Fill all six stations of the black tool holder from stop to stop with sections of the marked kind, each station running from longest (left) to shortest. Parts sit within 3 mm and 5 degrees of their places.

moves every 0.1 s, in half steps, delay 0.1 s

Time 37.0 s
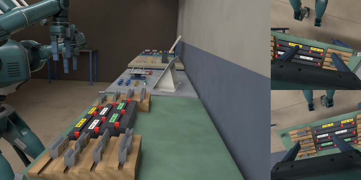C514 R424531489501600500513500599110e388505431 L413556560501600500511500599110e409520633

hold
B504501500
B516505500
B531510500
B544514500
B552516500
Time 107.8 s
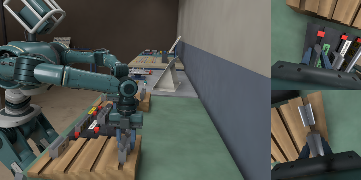C514 R493601432500600500599500487036e420533422 L483597494500600498401500511030e456537565

R499470504 L501456502
R500438510 L503438513
R495414521 L506430528
R490402543e493452504 L514442555
R485410562 L519464578500500500516
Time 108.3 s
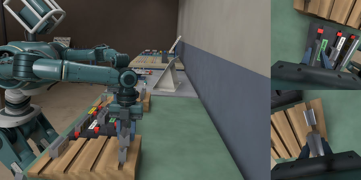C514 R492588435500600500599500487036e418526422 L484583497500600498401500511030e457529571

R483426582 L523482594
R478446593 L525494596
R476462601 L526500599
R476474603 L526502599e505494585
R475484605 L526504599
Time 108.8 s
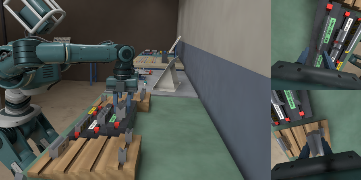C514 R487574458500600500599500487036e420519425 L491580522500600498401501511046e461527595

R475492605 L524502598
R475500607 L524504598
R475502607e531484542 L526504599
R475506607e532484547 L526504599
R476508603e533484551 L524502598
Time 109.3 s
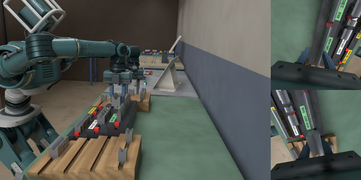C514 R481574483501600500599499487036e426516433 L498581545501600498401501511046e459528612

R476508603 L525502596
R475508605 L526504599
R475510607 L526504599
R476510603 L527502597
R476512603 L527502597
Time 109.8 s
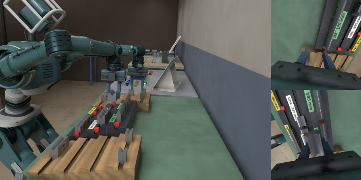C514 R474578513500600500599499487036e438514452 L506582574501600498401501511046e453530631

R476518603 L524504598
R477530599e526508580 L524508598
R479540590e523514577 L524514592
R484550568e518522562 L520526574
R490554545e513526540 L514534553
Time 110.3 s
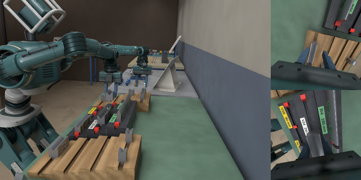C514 R469585537501600500599499487036e444516469 L512584597501600499401501511046e448532639

R495542521e509522523 L508530529
R496526507e504514507 L504524511
R500508500e501504502
L500504500
R500496500
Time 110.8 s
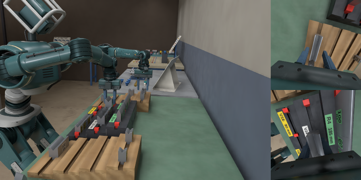C514 R468596543501600500599499487036e446521475 L514591604501600499401501511046e447535641

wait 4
L498498500
hold
hold
hold
R499502498 L500506498500502498500
R497508495 L502512499
R497514495 L502522499
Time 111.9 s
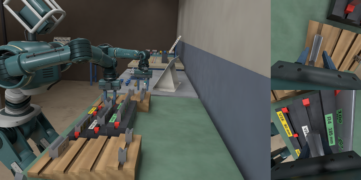C514 R468597543501600500599499487036e446521475 L514591604502600499401502512046e447535641

R499516496 L500528500502500499500
R499516498 L500530500
R498514500 L500528500500500500500
R498510500502498500500 L498524500
R500510498 L498518500
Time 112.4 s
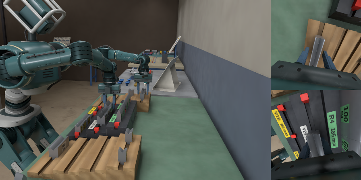C514 R468602542501600500599500488036e447525474 L514599604502600500401502512046e447539641

R499506496500500500500 L500510500
R498500491 L500504500500500500470
R498496489 L500502500
R499496487
R497496485
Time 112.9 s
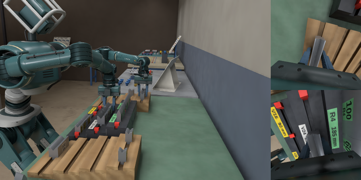C514 R467604540501600500599500488036e447525473 L515601604502600500401502512026e448539640

R497498487
R498500489
R500502492
hold
R499500498
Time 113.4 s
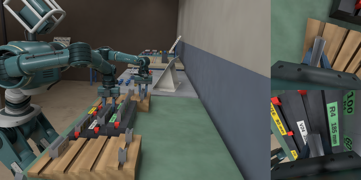C514 R467604538501600500599499488036e446525471 L515601604502600500401502512026e448539640

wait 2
R499504498500500500514
R499502498500500500510 L500496500
L498488500
R500498502 L496472499e495482505
R500494502 L494442492e495468503
